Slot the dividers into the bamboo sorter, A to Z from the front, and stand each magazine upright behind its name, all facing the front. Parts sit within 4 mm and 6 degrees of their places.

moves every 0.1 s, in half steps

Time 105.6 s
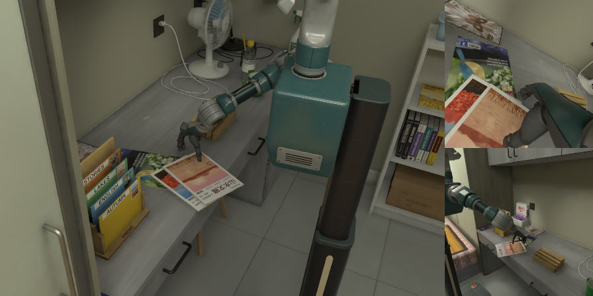C536 R482748586506599492434510574088t515495624i524598625m506598626r490540566l478539560e566664603

R506520491
R510540487
R511550486
R506542491
R503534494e493514493
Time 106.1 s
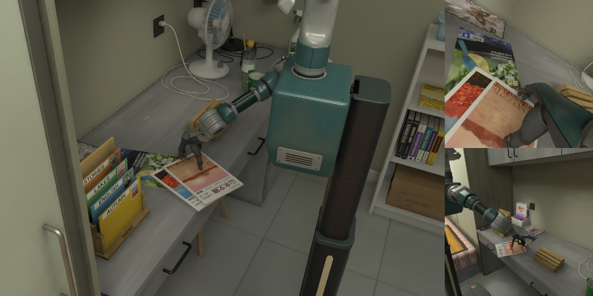C536 R483756584505600492434509574087t515495624i524598625m506597625r490540566l478539560e565669601

R504528496m500501500e493508496
R506528494
Rm501503501
Rm501504502
hold
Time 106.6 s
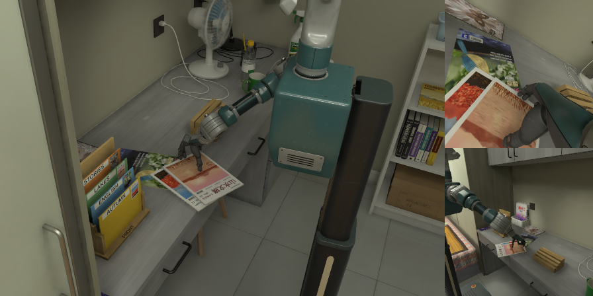C536 R483757584502600495433505574087t515495624i524599625m506596624r490540566l478539560e565669601

Ri499500500
R504518499m501505502
R501506501m501505503
R496498507m501506503
R489496511
R483496517m501509501
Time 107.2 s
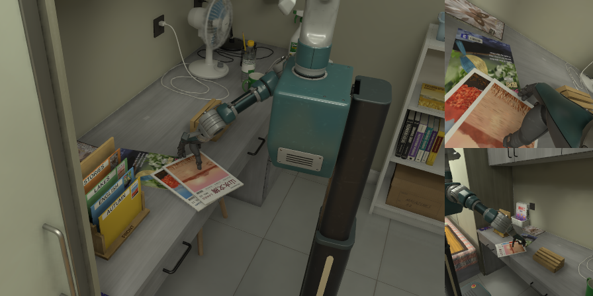C536 R482756586504600493433508574087t515495624i523599625m506596626r490540566l478539560e564668601

R480500520i501500500m501508500
R485500516m500499499
R497508503m499496499
R508510489m499496499
R517506480
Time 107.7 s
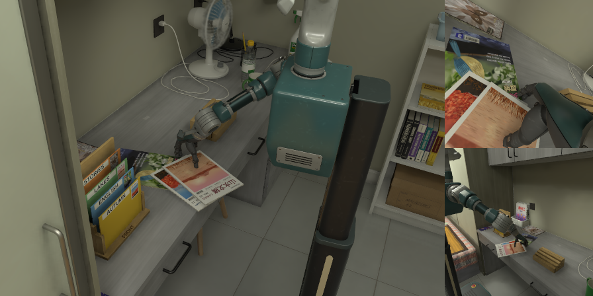C536 R480758588506599492433510574089t515495624i524599625m506599626r490540566l478539560e563669601

R522502474
R528500471
R522500474m500498500
R513500484
Rm500498500
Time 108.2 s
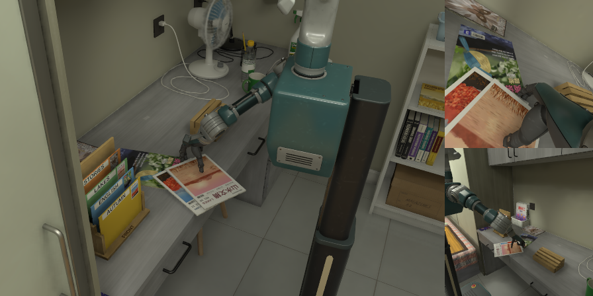C536 R485758583505600492434510574089t515495624i524599625m506599625r490540566l478539560e565669601

hold
hold
R501480496
R501460496i499499500m500498500
R501448499m500499500
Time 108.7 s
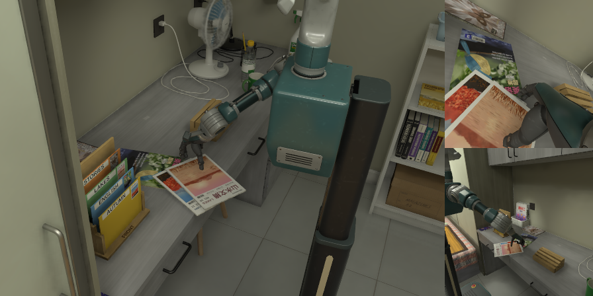C536 R484753583505600492434510574087t515495624i524598625m506597625r490540566l478539560e566667602

R501452501m500501500
R501470499m500501500
Ri501500500
hold
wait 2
R497506486500502500500
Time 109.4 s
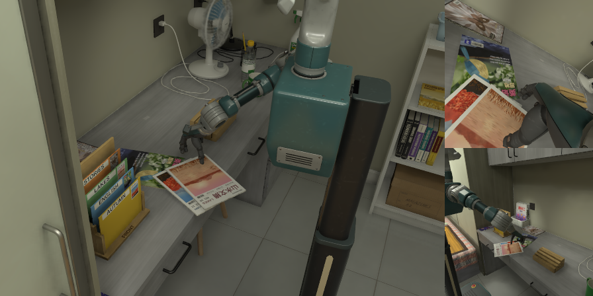C536 R485748583506599492434510574088t515495624i524598625m506598625r490540566l478539560e567664603

R493516470500506500500
R490524459500508500500
R488526458500510500500e476536482
R493526468500508500500e479528485
R494524480
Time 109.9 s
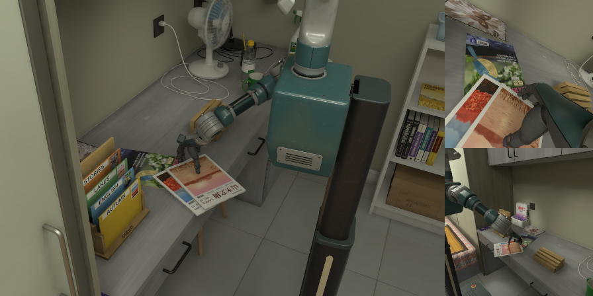C536 R482754575505599491438510578088t515495624i524598625m506598625r490540566l478539560e561672599

R499520493500502500500
R501518496
hold
hold
R503508497m500502501
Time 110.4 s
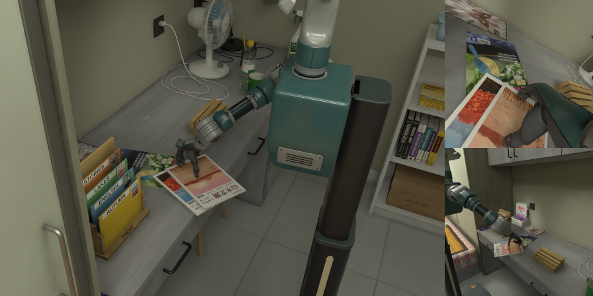C536 R481756574504600492439509579087t515495624i524598625m506597624r490540566l478539560e561674598

hold
hold
R499500504m500503501
R490494513
R483492523m500504501
R481496526m500504501
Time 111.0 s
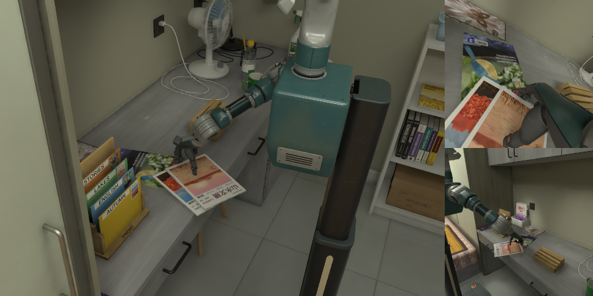C536 R479756578505599491439510579088t515495624i524598625m506600626r490540566l478539560e560674598

R489502514m500501500
R500506497m500499499
R514506483m500498499
R521504473
R525502469
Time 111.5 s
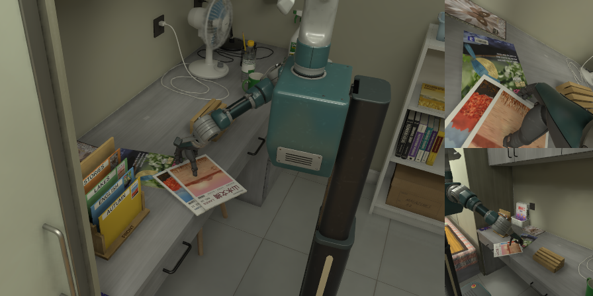C536 R480757576505599491439510579088t515495624i524598625m506599625r490540566l478539560e560674598

R524500467
R517500477
hold
hold
hold
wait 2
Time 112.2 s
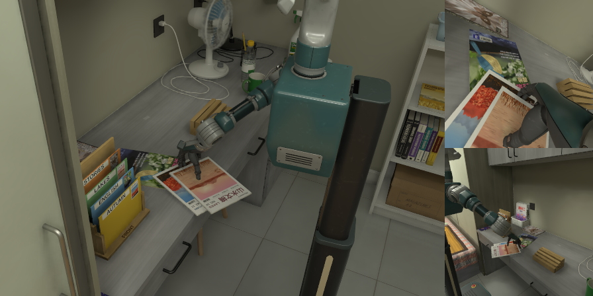C536 R483757572505599491439510579088t515495624i524598625m506599625r490540566l478539560e561675598

R503474497
R506452494501496499500
R517442486508482494500
R532450473517466486500
R548458460522450477500e499476513
